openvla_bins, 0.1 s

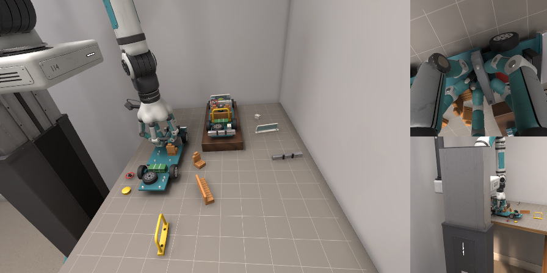R -142 8 648, 12 79 60, 97 -23 12, 37, tips 0 -27 146, 25 -8 146, 16 21 147, -16 20 145, -22 -7 144. Base. Camera 406, -11 -83 -55

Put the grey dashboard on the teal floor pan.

129 125 126 129 128 128 66 128 127 128 128 128 128 128 128 128 128 128 128 128 128 128 128 128 128
